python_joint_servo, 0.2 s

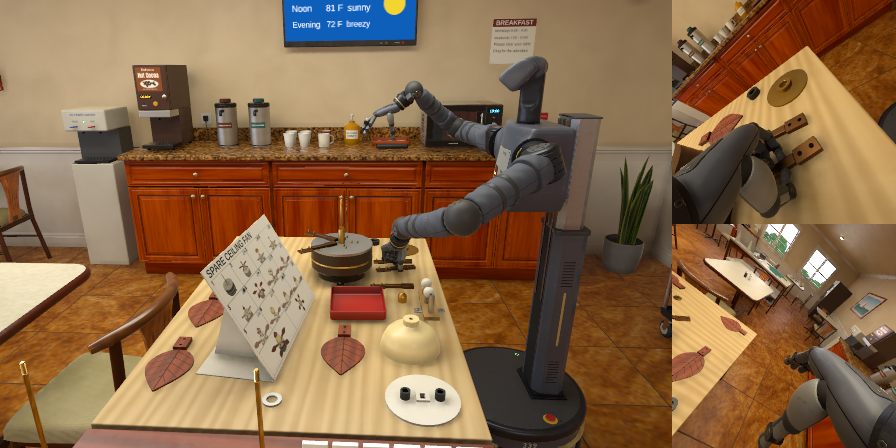R joints 87 74 -52 111 75 -84 33, 520 -371 1175, 17 0 -99, 99 0 17, 96, tips 15 -12 123, 21 106 124, 4 106 125, -13 107 122, -28 104 102. L joints 69 38 -102 99 79 -33 -18, 458 49 757, 0 0 -100, -21 98 0, 4, tips 18 -33 106, 18 -59 108, 7 -44 70, -10 -40 62, -21 -40 56. Torso joints 671. Base. Camera 568 1567 1437, 7 -95 -32, -100 -7 -1
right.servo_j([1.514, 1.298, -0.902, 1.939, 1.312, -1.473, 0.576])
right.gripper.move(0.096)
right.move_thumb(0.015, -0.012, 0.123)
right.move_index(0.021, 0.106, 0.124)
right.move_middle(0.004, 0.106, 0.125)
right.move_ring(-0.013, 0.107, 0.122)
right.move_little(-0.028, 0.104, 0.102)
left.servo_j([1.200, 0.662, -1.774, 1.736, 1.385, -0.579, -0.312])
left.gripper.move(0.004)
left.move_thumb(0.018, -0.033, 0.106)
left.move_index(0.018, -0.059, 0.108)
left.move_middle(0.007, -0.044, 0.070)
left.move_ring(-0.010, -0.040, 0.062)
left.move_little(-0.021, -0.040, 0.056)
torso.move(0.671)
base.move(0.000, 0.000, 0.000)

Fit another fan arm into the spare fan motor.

left.servo_j([1.201, 0.662, -1.773, 1.737, 1.385, -0.581, -0.311])
left.gripper.move(0.000)
left.move_thumb(0.018, -0.038, 0.104)
left.move_index(0.019, -0.051, 0.105)
left.move_middle(0.007, -0.044, 0.068)
left.move_ring(-0.010, -0.040, 0.059)
left.move_little(-0.021, -0.040, 0.054)
